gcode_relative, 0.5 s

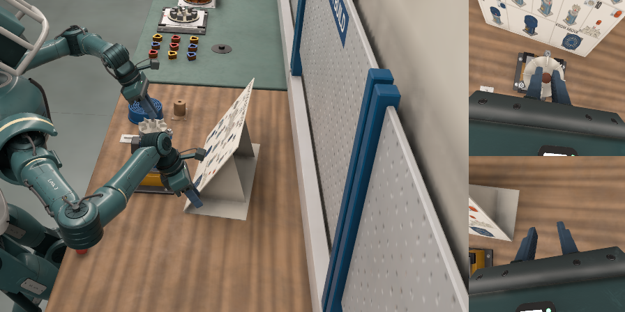R 428 -403 184, 47 -15 -87, -30 -96 0, 35. L 465 -38 238, 42 -27 -87, -54 -84 0, 17. Base. Camera -164 -1517 1211, 44 69 -57, 86 -50 6

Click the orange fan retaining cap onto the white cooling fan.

T2 G91 G1 X0.0 Y0.0 Z-3.5 A0.0 B0.0 C0.0 S7.7
